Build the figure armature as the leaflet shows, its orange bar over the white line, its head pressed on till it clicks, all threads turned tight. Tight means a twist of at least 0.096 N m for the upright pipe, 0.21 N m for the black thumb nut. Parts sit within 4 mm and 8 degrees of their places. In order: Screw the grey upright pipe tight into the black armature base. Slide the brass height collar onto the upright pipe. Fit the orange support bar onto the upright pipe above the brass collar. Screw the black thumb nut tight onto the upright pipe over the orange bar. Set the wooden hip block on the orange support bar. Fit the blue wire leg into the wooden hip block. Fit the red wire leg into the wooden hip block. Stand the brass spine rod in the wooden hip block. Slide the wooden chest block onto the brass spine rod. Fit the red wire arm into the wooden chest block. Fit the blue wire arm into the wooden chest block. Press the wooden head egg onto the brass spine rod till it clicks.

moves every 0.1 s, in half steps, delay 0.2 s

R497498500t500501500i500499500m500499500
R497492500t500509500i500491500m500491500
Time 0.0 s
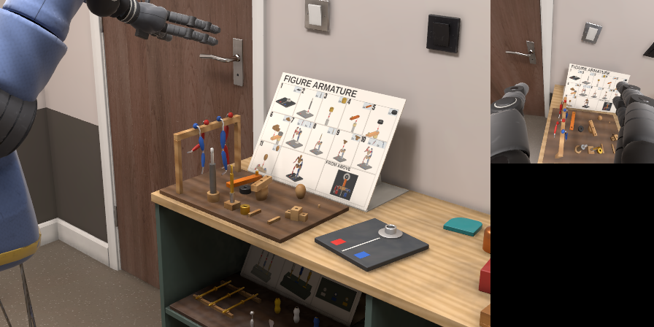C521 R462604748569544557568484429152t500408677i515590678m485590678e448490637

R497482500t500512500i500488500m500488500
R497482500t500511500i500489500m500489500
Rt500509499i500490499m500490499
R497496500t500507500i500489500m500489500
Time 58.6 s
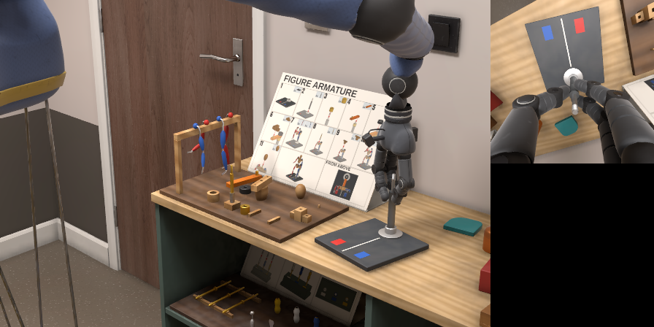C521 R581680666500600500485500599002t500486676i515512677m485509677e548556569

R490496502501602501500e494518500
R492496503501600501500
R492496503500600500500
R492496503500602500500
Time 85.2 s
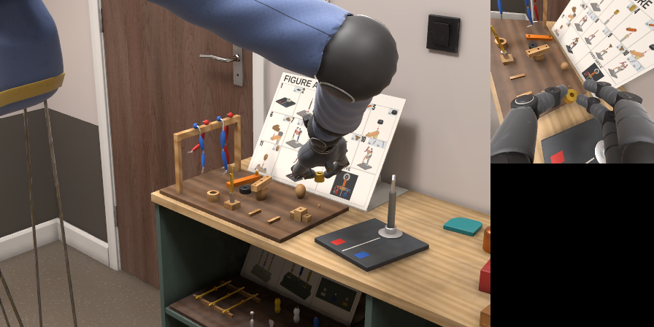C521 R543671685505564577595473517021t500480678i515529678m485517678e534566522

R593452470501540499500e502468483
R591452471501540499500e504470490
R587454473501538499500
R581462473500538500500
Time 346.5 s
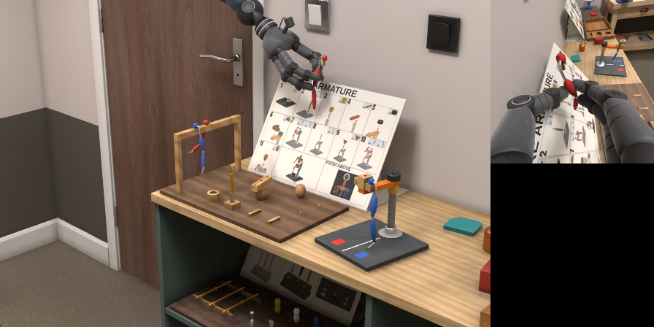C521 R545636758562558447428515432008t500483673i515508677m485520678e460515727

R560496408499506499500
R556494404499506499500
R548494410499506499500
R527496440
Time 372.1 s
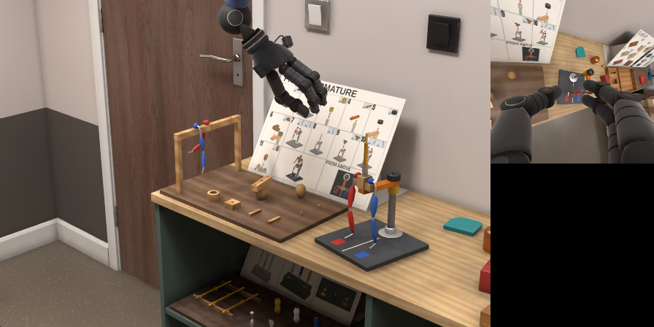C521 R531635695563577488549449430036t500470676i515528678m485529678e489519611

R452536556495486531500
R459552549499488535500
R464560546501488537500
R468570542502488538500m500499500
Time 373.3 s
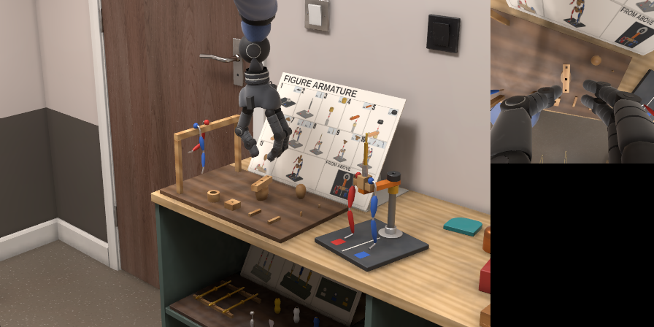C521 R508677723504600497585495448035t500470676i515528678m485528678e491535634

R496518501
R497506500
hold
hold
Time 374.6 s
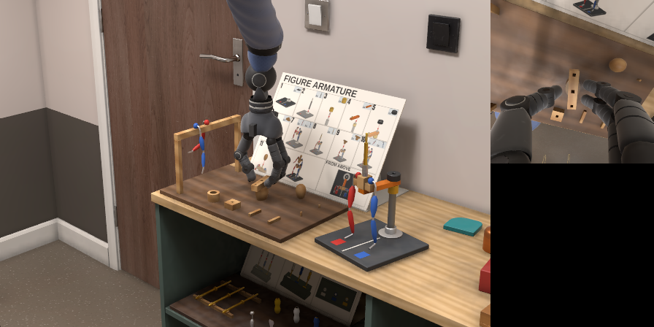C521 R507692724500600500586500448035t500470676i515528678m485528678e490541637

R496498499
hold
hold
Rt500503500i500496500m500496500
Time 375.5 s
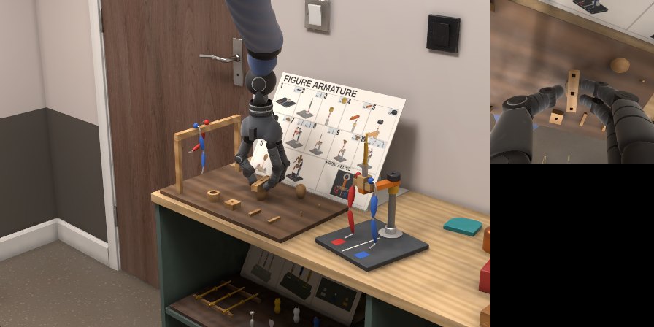C521 R507694724500600500586500448028t500474676i515524678m485524678e490542637

Rt500504500i500495500m500495500
Rt500504500i500495500m500495500
Rt500504500i500495500m500495500
Rt500500501i500499500m500499500
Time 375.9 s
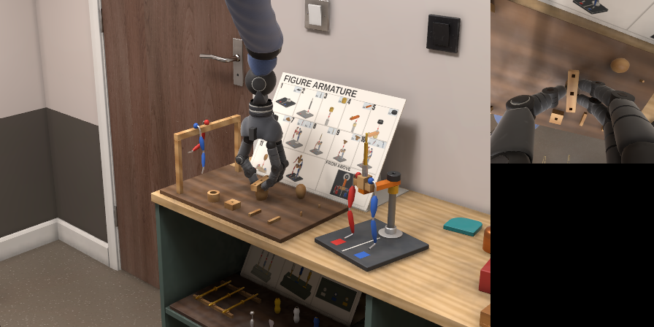C521 R507694724500600500586500448017t500479676i515518678m485518678e490542637

Rt500506498i500495498m500495498
Rt500512495i500491496m500491496
Rt500517493i500488495m500488495
Rt500515493
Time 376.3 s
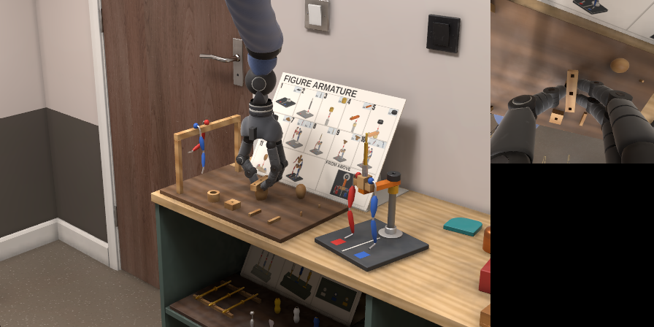C521 R507693724500600500586500448015t500479677i515517679m485517678e490542637

Rt500516493i500487495m500487495
Rt500515494
hold
R497494500
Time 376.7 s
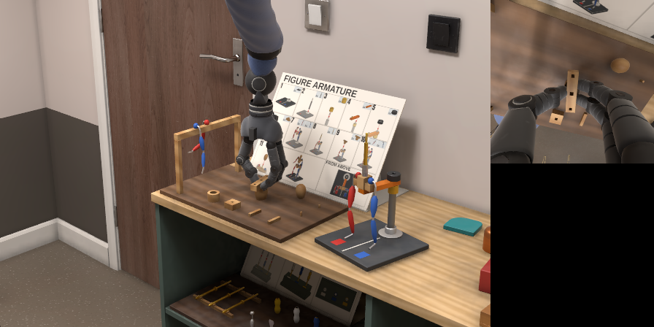C521 R507694724500600500586500448013t500481676i515516678m485516678e490542637

R497488500
R497478500
R499472499
R499472499e501486496
R497476500e501488501
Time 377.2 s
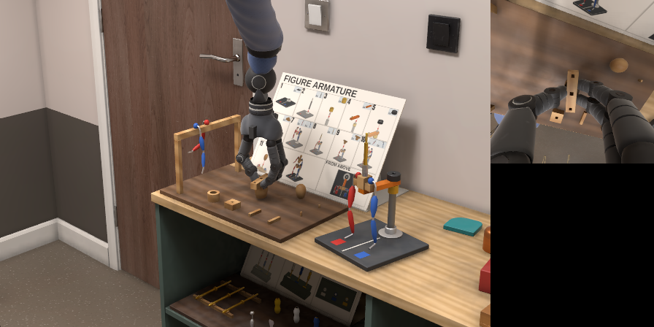C521 R507692724500600500586500448013t500481676i515516678m485516678e490541636

R497482500
hold
hold
R497496500
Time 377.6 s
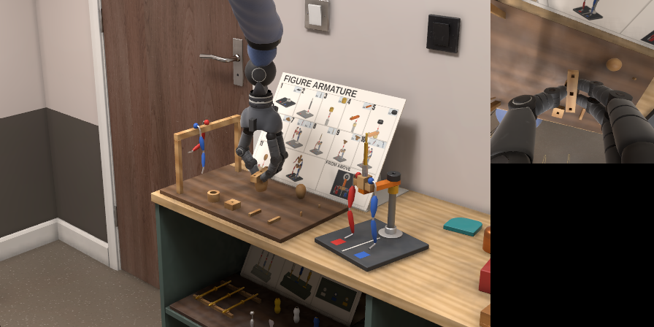C521 R507687724500600500586500448013t500481676i515516678m485516678e490539635

hold
hold
R519464474500528500500
R544432448500554500500
R557416432501566499500
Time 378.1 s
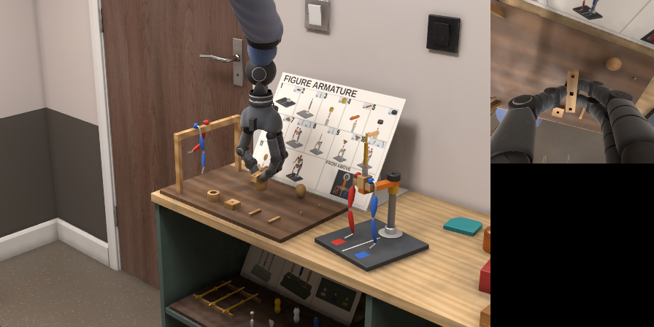C521 R507687723500600500585500447013t500481676i515516678m485516678e490538635

R554416432500566500500
R551418435500566500500
R550420437499566501500
R551420435499566501500
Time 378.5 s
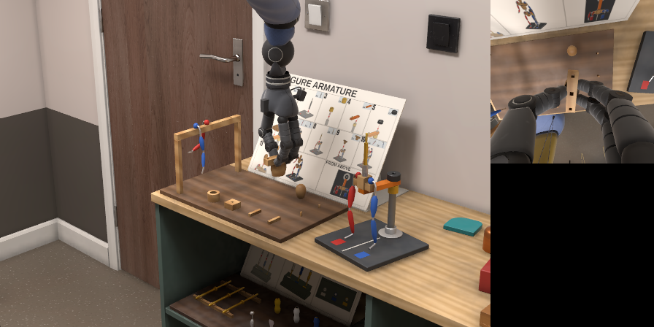C521 R519671710500600500551500414013t500481676i515516678m485516678e490533620

R551418435499564501500e492472451
R551420432500564500500e492470453
R552418434500566500500e489474454
R551418432499566501500e489486459
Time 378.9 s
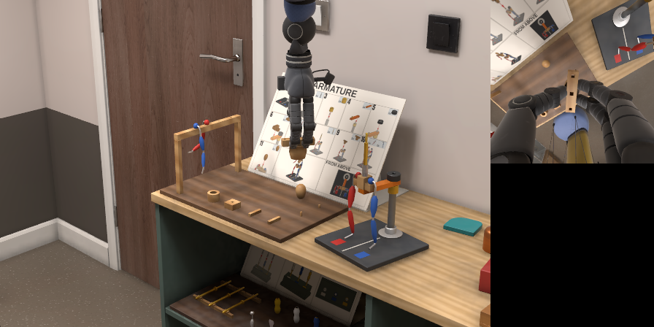C521 R532652695500600501500501400013t500481676i515516678m485516678e487525603

R551420435497564500500e491488469
R552418437497564500500e492486473
R550420437499564499500e495482476
R550426437500562500500
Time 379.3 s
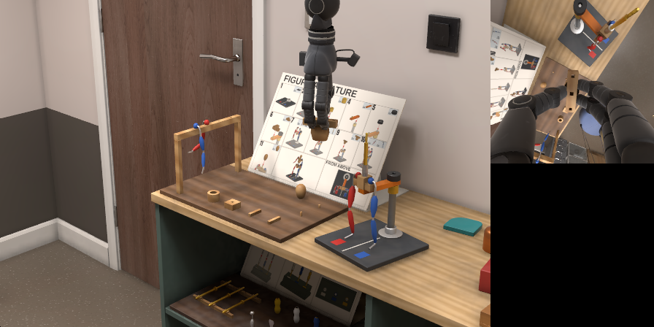C521 R543636681500600500454500411013t500481676i515516678m485516678e484521593

R548430441500556500500
R540454447497546500500
R532474458497534500500
R522494471499520499500
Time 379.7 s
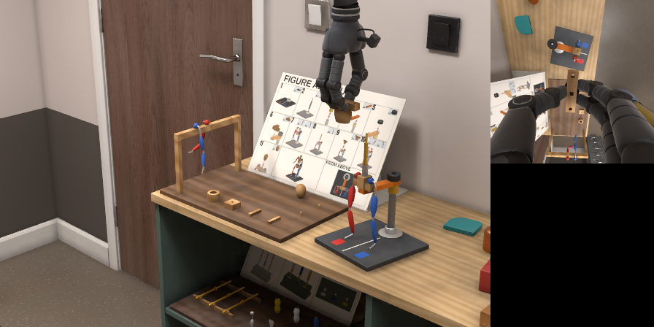C521 R553624669500600501425500434013t500481676i515516678m485516678e483519588

R512508481499508499500
R504510490
R499506496
hold
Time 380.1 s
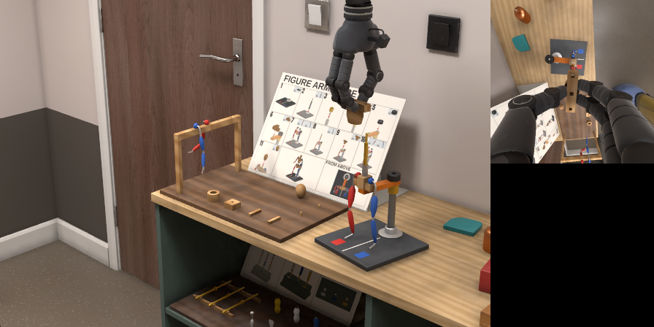C521 R557624664500600500417500444013t500481676i515516678m485516678e482519587

R494498500
hold
hold
hold
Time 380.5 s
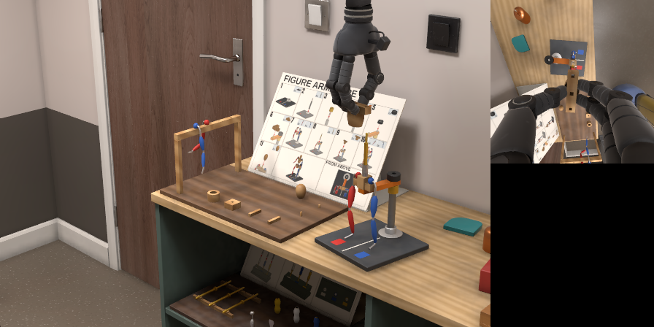C521 R557625664500600500417500444013t500481676i515516678m485516678e482519587

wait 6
R508496483
R519496466
R522498460
R518500467
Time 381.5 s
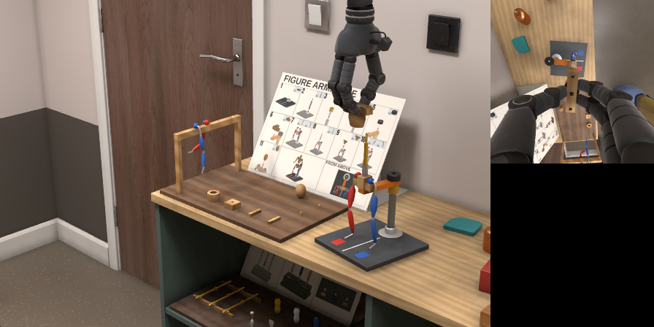C521 R559625661500600499417500444013t500481676i515516678m485516678e482519587

R510506481
R503510491500500500500
R499508499
R497504500
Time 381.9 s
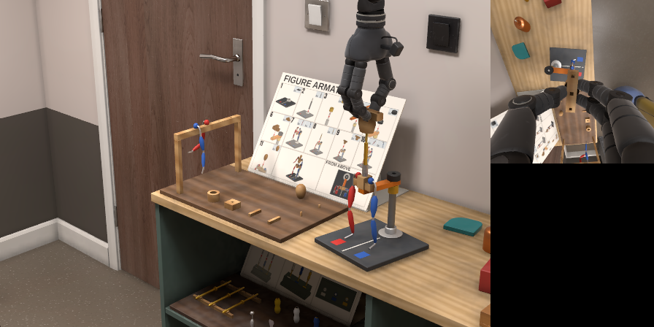C521 R563626656500600500417500444013t500481676i515516678m485516678e482520586

hold
R496498499
hold
hold
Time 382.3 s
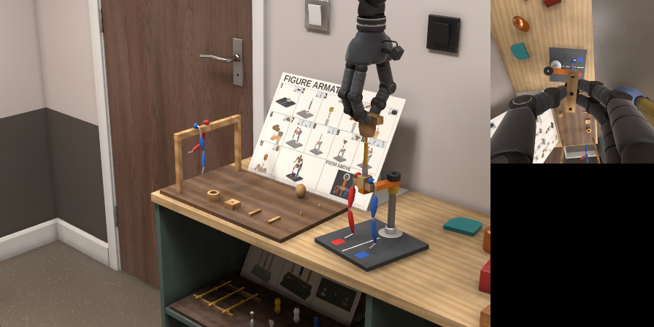C521 R563628656500600500417499444013t500481676i515516678m485516678e482520586

hold
R496508501
R497520500
R496530499
R496532499
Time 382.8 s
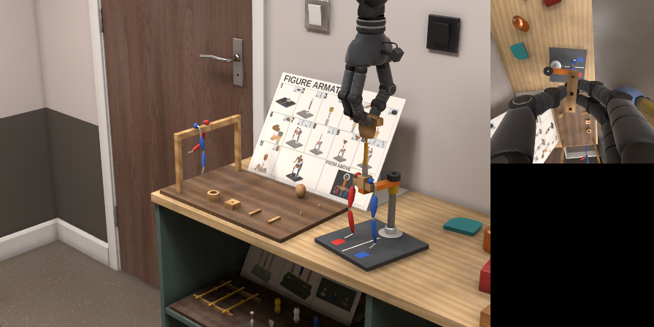C521 R563630656500600500417500444013t500481676i515516678m485516678e482520586

R497538500e509508520
R496542499
R497540500
R496534499
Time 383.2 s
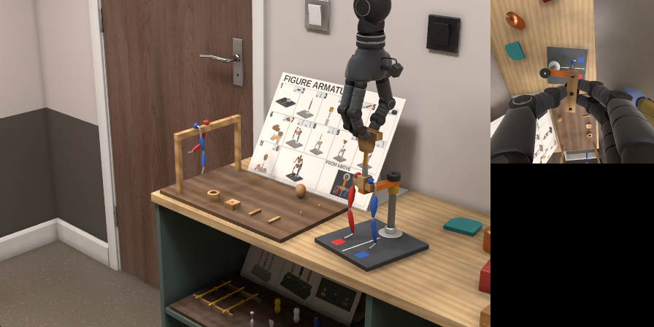C521 R563638656499600499417499444013t500481676i515516678m485516678e482522588

R496522499
R496510499
hold
hold
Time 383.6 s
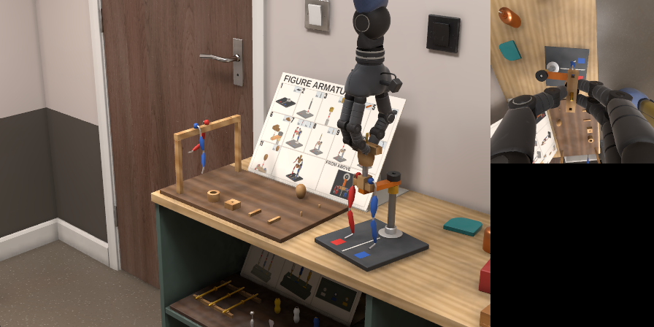C521 R563645655500600500417499444012t500481676i515516678m485516678e483524589

Rt500511496i500490497m500490497
Rt500504499i500497499m500497499
Rt500499500i500501500m500501500
Rt500498500i500502500m500502500
Rt500497500i500503500m500503500
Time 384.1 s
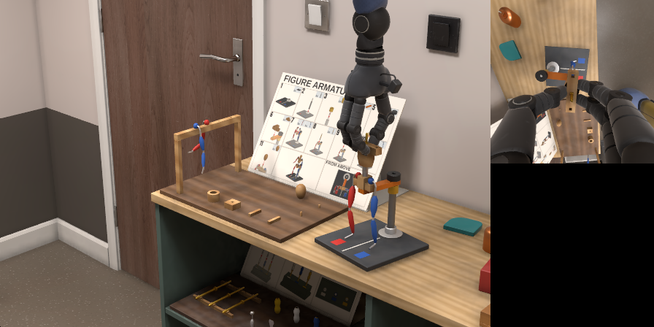C521 R563645655500600500417500444014t500480676i515517678m485516678e483524589

Rt500496500i500504500m500504500
Rt500490500i500510500m500510500
Rt500489500
Rt500494500
Rt500500501
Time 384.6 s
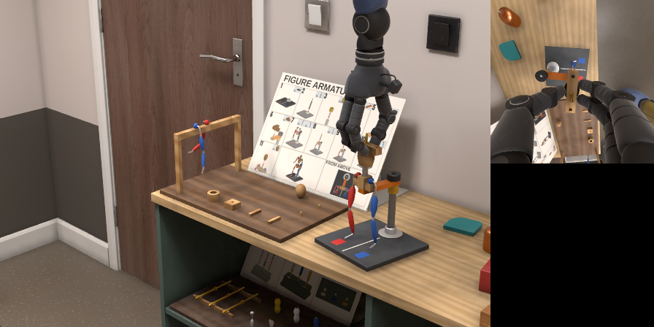C521 R563645655500600500417500444024t500475676i515522678m485521678e483524589

hold
R496494501t500502500
hold
R496490501
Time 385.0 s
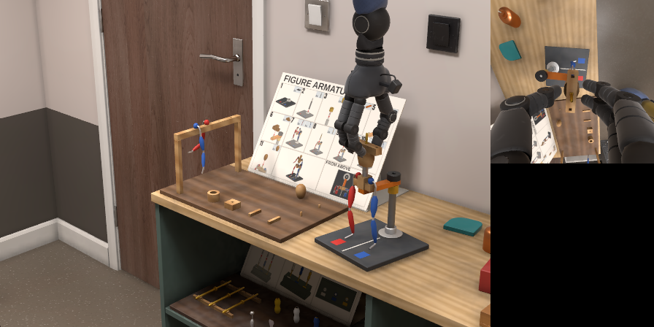C521 R563645655500600500417500444036t500470677i515528678m485528678e483524589

R493486502499500499500
R490474504499500496500
R486464509497500494500
R475462520493502487500
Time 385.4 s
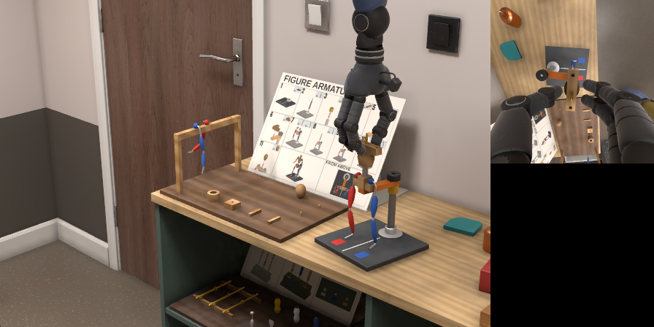C521 R563644656500600499417500444035t500471676i515528678m485528678e483524589

R461470535488502480500
R444482549484502473500
R435490559482500469500
R429496568482500466500e513502535
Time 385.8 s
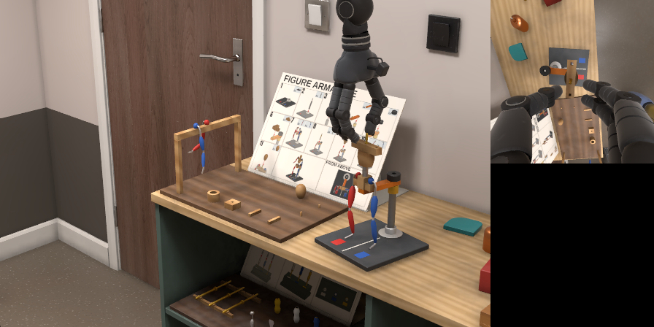C521 R558638660509599494417504444035t500471676i515528678m485528678e482522586

R425496569482502466500e521500559
R421498577482502466500e529498583
R419498575484502468500e530490607
R429498565485502475500e531472615
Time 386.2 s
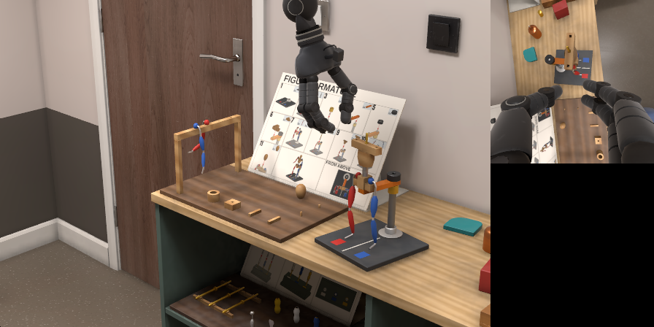C521 R545637673532593482419517444035t500471676i515528678m485528678e484522592

R443498553490502482500e524456614
R450498546493502487500e518446611
R449496545494502489500e512442620
R442494552494502489500e507444634
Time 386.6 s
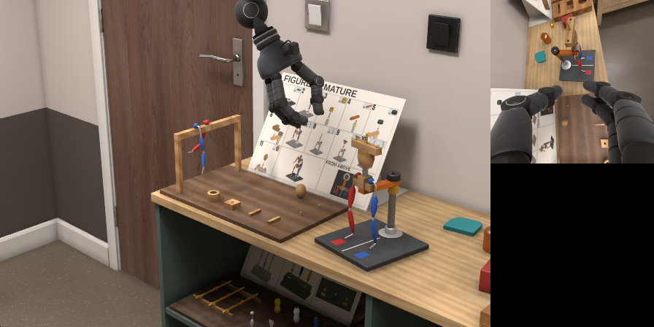C521 R532637686549583474423527442035t500471676i515528678m485528678e490516613

R436498561494502489500e499450651
R428496569496504490500e492456650
R420496578e482464652
R415496582501502499500e476470638
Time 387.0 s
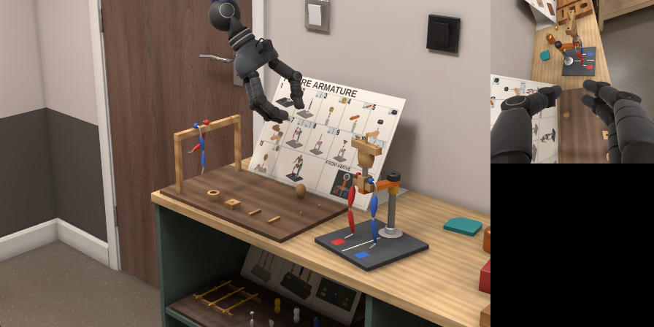C521 R521637697556578470425532442035t500471676i515528678m485528678e491504640

R413498582503502500500e473480624
R414498581504502501500e470480612
R415498582506502506500e461468613
R415498582507502507500e458470604
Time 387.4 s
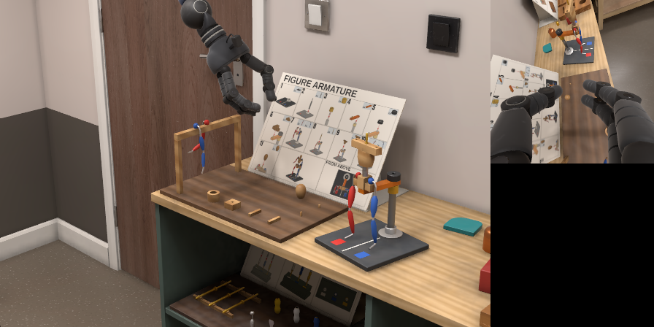C521 R505637714558576470425534443035t500471676i515528678m485528678e487496670

R415498582506502506500e465488586
R415506580506500506500e468510577
R420514578503500503500
R422526578501502499500
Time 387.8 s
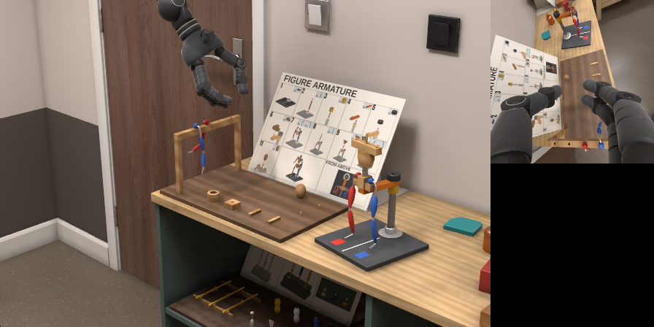C521 R488637731555579472424535446035t500471676i515528678m485528678e478491693

R425538575500502494500
R428554569500502492500
R433568564498502490500e430572610
R443574553497502489500e426574603
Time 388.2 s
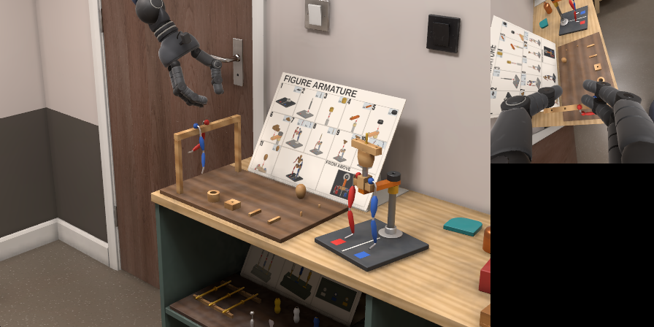C521 R472643748556578473423536447035t500471676i515528678m485528678e469497713

R457572545496500490500e434574583
R472564529498500493500e447558560
R489550514500500494500e453530552
R500536503e470518532
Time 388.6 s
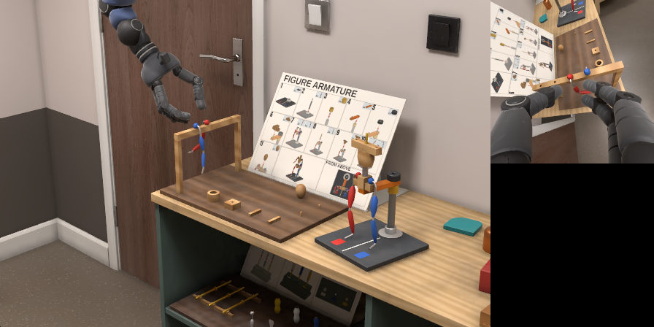C521 R461658760561573470425540447035t500471676i515528678m485528678e454512734

R503520500e492512509
R504504499e503504497
hold
R499496499
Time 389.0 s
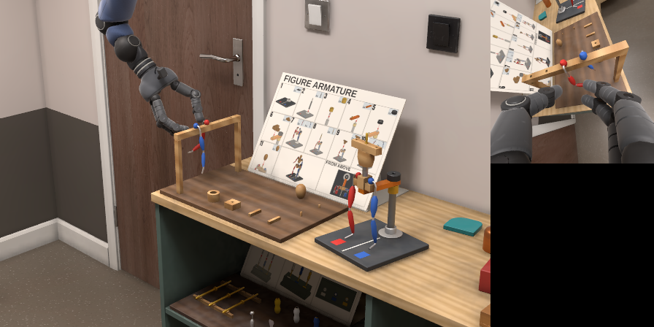C521 R460667762562572469426542447035t500471676i515528678m485528678e447517741

hold
hold
R504504496499500501500t500505500i500494500m500495500
R513510493
R515512490497500500500m500495500
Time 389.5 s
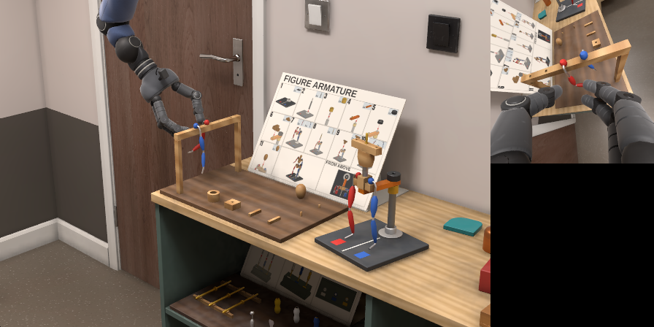C521 R460667761562572470426542447035t500471676i515528678m485528678e448517741

R514512491t500505500i500495500m500495500
R514514491499500501500t500503499i500497499m500497499
R514516491t500510497i500492498m500492498
R510512493t500502499i500498499m500498499
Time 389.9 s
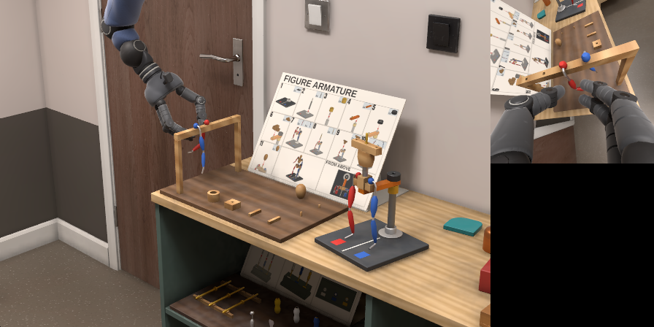C521 R464670760562572468426540446024t500476676i515522678m485523678e449519740

R506508494t500506498i500494498m500495498
Rt500497502i500502501m500502501
Rt500497502
hold
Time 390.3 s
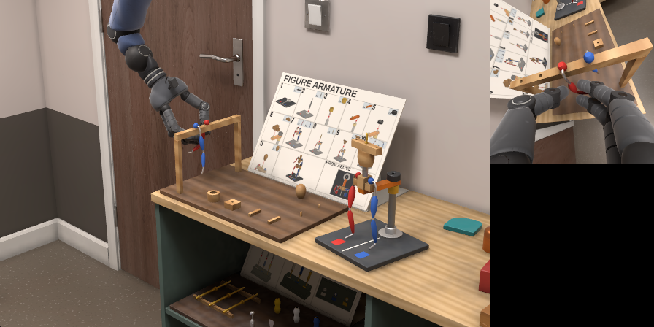C521 R466673758561572468426539446013t500482675i515517677m485518677e450521738

hold
Rm500502501
hold
Rm500503501
R500498497
hold
